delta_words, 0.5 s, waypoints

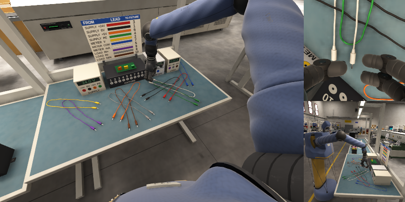R -3 574 760, 1 99 13, -42 12 -90, 21, tips 0 -23 159, 15 21 160, -15 21 160. Base. Head -15 48. Camera 645, 0 75 66, 100 0 0

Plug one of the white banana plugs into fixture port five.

R right 2 down 71 away 9 tipaway 1 cw 2 open 1t500500500i500500500m500500500 B500500500
